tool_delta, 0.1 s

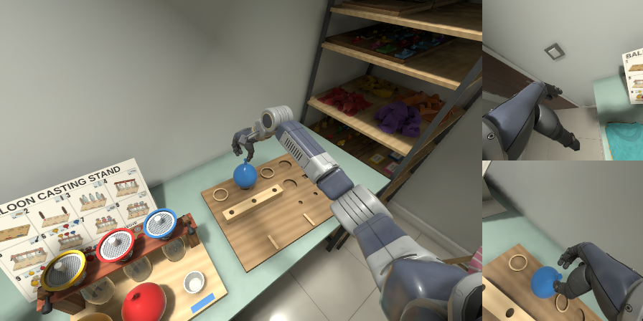R 10 533 566, -1 100 -1, -67 0 74, 32, tips 14 24 124, 24 70 125, 7 70 125, -10 40 66, -21 39 59. L -693 303 -46, 1 100 0, 87 0 -49, 96, tips 15 12 123, 21 -106 124, 4 -106 125, -13 -107 122, -28 -104 102. Base. Camera 1547, 0 70 71, 100 0 0

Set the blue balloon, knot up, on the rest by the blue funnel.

R483508506500499501499t500500500i500500500m500500500r500500500l500500500 L500500500 B500500500
